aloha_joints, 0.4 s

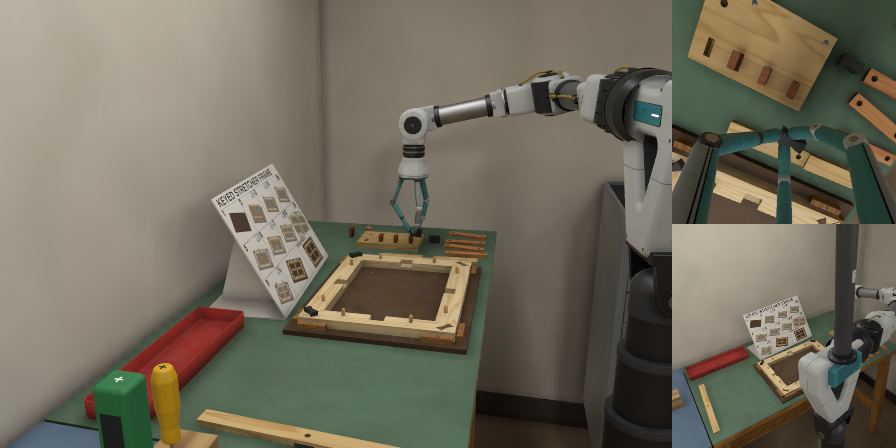R joints 95 87 -107 80 -88 78 6, 428 -600 77, 0 0 -100, -97 23 0, 8, tips 0 -9 198, 11 6 199, -9 5 199. Torso joints 420. Base. Camera 446 1044 556, 11 -96 -27, -99 -11 -2
[1.658, 1.515, -1.859, 1.397, -1.532, 1.356, 0.111, 0.05, 0.000, -0.009, 0.198, 0.011, 0.006, 0.199, -0.009, 0.005, 0.199, 0.420, 0.000, 0.000, 0.000]

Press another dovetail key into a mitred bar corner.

[1.665, 1.520, -1.850, 1.406, -1.533, 1.377, 0.124, 0.00, 0.000, 0.003, 0.194, -0.007, -0.004, 0.192, 0.009, -0.004, 0.192, 0.420, 0.000, 0.000, 0.000]
